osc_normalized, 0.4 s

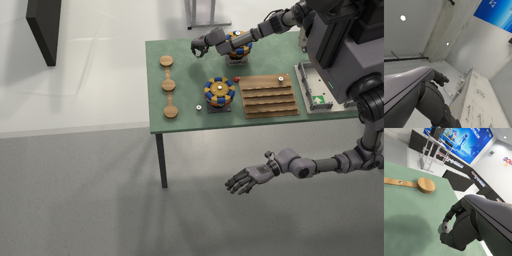R 313 -655 849, 0 0 -100, 51 -86 0, 9, tips 14 29 124, 22 62 125, 5 44 68, -11 40 60, -27 38 55. L 484 216 1095, 72 25 -65, -69 13 -71, 96, tips 15 12 123, 26 -105 124, 5 -106 125, -16 -106 122, -40 -102 103. Base. Camera 877 718 2556, -19 -48 -86, -94 35 1

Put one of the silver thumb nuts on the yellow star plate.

[-0.001, 0.269, 0.279, 0.005, 0.000, 0.373, 1.00, 0.000, 0.000, 0.000, 0.000, -0.007, -0.005, 0.000, 0.000, -0.019, 0.000, 0.003, -0.008, 0.000, 0.007, -0.016, 0.000, 0.000, 0.000, 0.000, 0.000, 0.000, -1.00, 0.000, 0.000, 0.000, 0.000, 0.000, 0.000, 0.000, 0.000, 0.000, 0.000, 0.000, 0.000, 0.000, 0.000, 0.000, 0.000, 0.000, 0.000]
